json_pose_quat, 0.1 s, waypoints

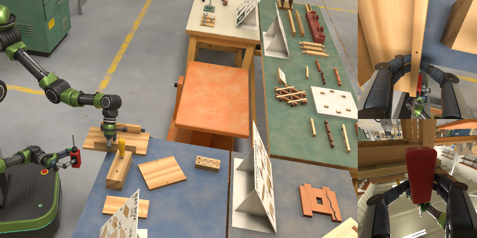R 390 -201 715, 99 -6 15, 7 100 -5, 35, tips 0 -21 140, 12 31 148, -12 31 148. L 578 -240 835, 4 11 -99, -24 -96 -12, 9, tips 0 11 143, 12 -15 146, -12 -15 146. Base. Camera 554 -1557 2108, 20 74 -64, 98 -18 9
{"right": {"position": [0.390, -0.201, 0.715], "rotation": [0.756, 0.002, 0.653, -0.044], "gripper": 0.035, "thumb": [0.000, -0.021, 0.140], "index": [0.012, 0.031, 0.148], "middle": [-0.012, 0.031, 0.148]}, "left": {"position": [0.578, -0.240, 0.835], "rotation": [0.059, -0.990, 0.124, -0.014], "gripper": 0.009, "thumb": [0.000, 0.011, 0.143], "index": [0.012, -0.015, 0.146], "middle": [-0.012, -0.015, 0.146]}, "base": [0.000, 0.000, 0.000]}

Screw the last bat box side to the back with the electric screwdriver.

{"right": {"position": [0.443, -0.254, 0.644], "rotation": [0.768, -0.009, 0.641, -0.005], "gripper": 0.021, "thumb": [0.000, 0.009, 0.124], "index": [0.012, -0.001, 0.137], "middle": [-0.012, -0.001, 0.137]}, "left": {"position": [0.578, -0.238, 0.821], "rotation": [0.060, -0.990, 0.129, -0.005], "gripper": 0.000, "thumb": [0.000, -0.019, 0.125], "index": [0.012, 0.013, 0.132], "middle": [-0.012, 0.014, 0.133]}}
